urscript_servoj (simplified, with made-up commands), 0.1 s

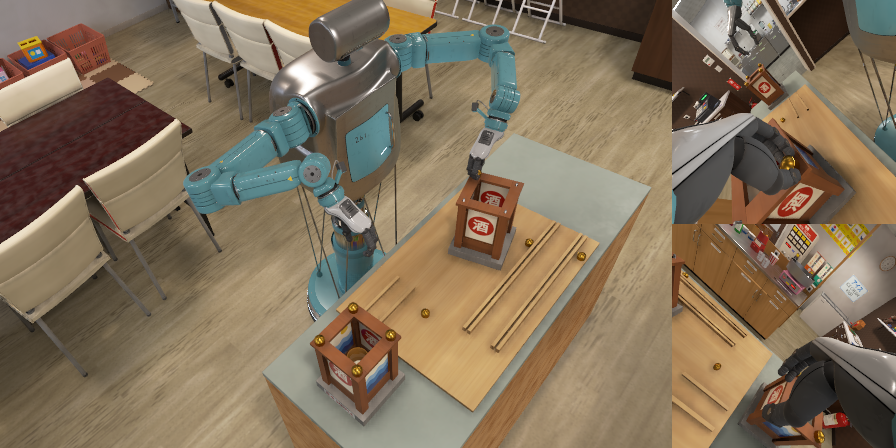R joints 111 89 -91 131 75 -74 44, 400 -361 1155, 0 0 -100, 100 0 0, 46, tips 15 16 124, 21 77 125, 4 77 125. L joints 93 52 -94 110 105 -53 -31, 428 140 1054, 0 1 -100, -15 99 1, 17, tips 16 -31 124, 24 -63 125, 6 -64 125. Torso joints 380. Base. Camera 986 -939 2101, -52 45 -73, 73 68 -10
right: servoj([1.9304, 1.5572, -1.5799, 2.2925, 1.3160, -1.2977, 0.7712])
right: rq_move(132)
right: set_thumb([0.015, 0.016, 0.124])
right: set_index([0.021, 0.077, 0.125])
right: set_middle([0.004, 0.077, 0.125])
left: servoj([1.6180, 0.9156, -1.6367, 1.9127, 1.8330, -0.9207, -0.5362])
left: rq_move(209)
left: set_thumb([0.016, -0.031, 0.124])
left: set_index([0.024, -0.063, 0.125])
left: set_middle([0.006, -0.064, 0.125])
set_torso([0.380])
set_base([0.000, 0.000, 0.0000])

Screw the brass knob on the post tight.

right: servoj([1.9307, 1.5579, -1.5796, 2.2919, 1.3171, -1.2975, 0.7699])
left: servoj([1.5426, 0.7811, -1.5238, 1.6815, 2.0544, -1.2243, -1.1036])
left: rq_move(248)
left: set_thumb([0.015, -0.041, 0.121])
left: set_index([0.023, -0.059, 0.124])
left: set_middle([0.006, -0.057, 0.122])
set_base([0.000, 0.000, -0.0001])
